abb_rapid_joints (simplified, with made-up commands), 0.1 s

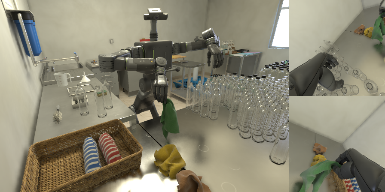R joints 89 59 -96 124 34 -97 103, 471 -312 267, 21 -16 -96, 76 -59 27, 0, tips 17 46 122, 20 60 126, 3 58 125, -13 52 121, -28 54 109. L joints 99 52 -78 119 78 -77 46, 439 149 383, 0 0 -100, -92 39 0, 51, tips 15 -14 124, 21 -80 125, 4 -80 125, -13 -81 122, -27 -83 110. Torso joints 363. Base. Camera 1037 -816 604, -77 52 -38, 57 82 -4
T_ROB_R: MoveAbsJ [89.2,59.2,-96.2,124.2,34.4,-96.9,102.6], v10, fine, tool0;
T_ROB_R: g_MoveTo 0.0;
T_ROB_R: Set_thumb [17.3,45.6,121.5];
T_ROB_R: Set_index [19.6,60.3,126.1];
T_ROB_R: Set_middle [3.3,57.5,125.0];
T_ROB_R: Set_ring [-12.6,52.1,121.3];
T_ROB_R: Set_little [-27.5,54.0,109.0];
T_ROB_L: MoveAbsJ [99.0,52.4,-77.8,119.1,77.8,-77.4,45.9], v10, fine, tool0;
T_ROB_L: g_MoveTo 51.4;
T_ROB_L: Set_thumb [14.5,-13.7,124.0];
T_ROB_L: Set_index [20.9,-79.9,124.8];
T_ROB_L: Set_middle [3.9,-80.4,125.0];
T_ROB_L: Set_ring [-12.9,-80.7,121.9];
T_ROB_L: Set_little [-27.1,-83.0,109.6];
Set_torso [363.1];
Set_base [0.0,0.0,0.0];

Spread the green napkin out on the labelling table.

T_ROB_R: MoveAbsJ [90.8,59.3,-95.5,126.2,32.2,-94.3,98.6], v150, fine, tool0;
T_ROB_R: Set_thumb [18.5,66.8,110.4];
T_ROB_R: Set_index [19.6,40.3,118.1];
T_ROB_R: Set_middle [4.1,49.1,121.3];
T_ROB_R: Set_ring [-12.6,52.5,121.2];
T_ROB_R: Set_little [-27.6,54.3,109.0];
T_ROB_L: g_MoveTo 51.5;
T_ROB_L: Set_thumb [14.7,-14.1,123.9];
T_ROB_L: Set_index [20.9,-80.1,124.8];
T_ROB_L: Set_middle [3.9,-80.5,125.0];
T_ROB_L: Set_ring [-12.8,-80.9,121.9];
T_ROB_L: Set_little [-27.0,-83.0,109.7];
Set_base [0.2,0.0,0.0];
